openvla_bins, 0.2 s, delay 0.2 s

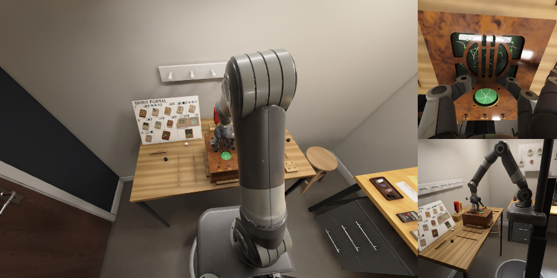R 89 48 852, 5 67 74, 99 -14 6, 38, tips 0 -34 175, 30 126 156, 0 27 177, -30 127 155. Base. Head -5 50. Camera 824, 0 -64 -77

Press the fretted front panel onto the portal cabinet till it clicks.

128 124 123 128 128 128 38 128 128 128 128 128 128 128 128 128 128 128 128 128 128 128 128 128
